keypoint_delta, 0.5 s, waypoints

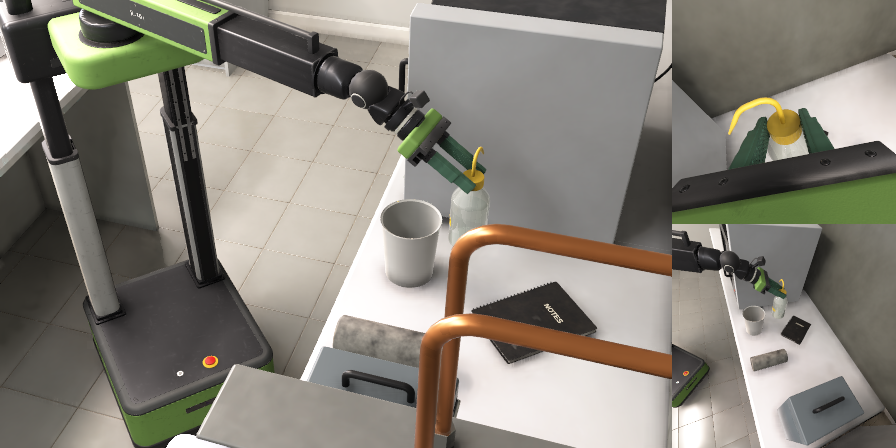R 231 988 1265, 75 52 -42, -48 0 -87, 41. Camera 2310, -2 65 76, 100 3 0

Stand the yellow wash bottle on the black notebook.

R626500427490499469488499491
